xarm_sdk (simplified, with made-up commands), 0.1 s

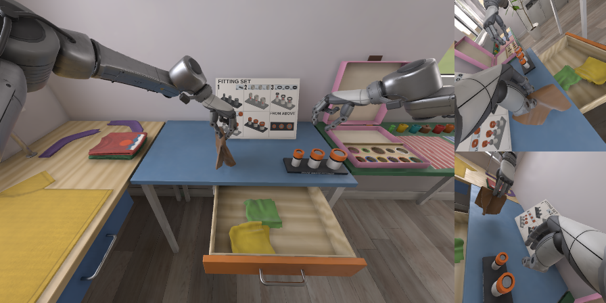R 664 -335 967, 16 19 -97, 63 74 24, 26, tips 15 30 134, 25 72 135, 7 72 135, -10 44 71. L 662 16 922, 0 2 -100, 2 100 2, 0, tips 18 -45 132, 25 -61 134, 6 -60 134, -11 -47 61. Base. Head 0 38. Camera 142 -1 1256, 79 0 -62, 0 -100 0
right.set_servo_cartesian([664.2, -334.8, 967.2, 165.9, 0.0, 139.6])
right.set_gripper_position(211)
right.move_thumb(15.1, 29.6, 134.1)
right.move_index(25.4, 71.6, 135.1)
right.move_middle(6.8, 71.5, 135.3)
right.move_ring(-10.5, 43.8, 71.3)
left.set_servo_cartesian([661.6, 16.0, 922.2, 178.7, 0.2, 178.9])
left.set_gripper_position(0)
left.move_thumb(17.8, -44.7, 132.1)
left.move_index(25.4, -60.7, 134.2)
left.move_middle(6.2, -60.2, 133.8)
left.move_ring(-10.8, -46.8, 60.6)
base.move(0.0, 0.0, 0.0)
head.move(0.1, 38.0)

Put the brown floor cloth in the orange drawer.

right.set_servo_cartesian([664.1, -335.0, 967.3, 165.9, 0.0, 139.6])
right.set_gripper_position(210)
right.move_thumb(15.4, 29.4, 134.1)
right.move_index(25.4, 70.8, 135.1)
right.move_middle(6.9, 70.8, 135.3)
right.move_ring(-10.6, 43.1, 70.7)
left.set_servo_cartesian([631.3, -0.8, 921.3, 177.7, -0.2, 178.8])
left.set_gripper_position(2)
left.move_thumb(17.8, -49.2, 130.3)
left.move_index(24.8, -58.8, 133.2)
left.move_middle(6.9, -58.4, 132.9)
left.move_ring(-10.8, -46.8, 60.5)
base.move(-0.1, 0.0, 0.0)
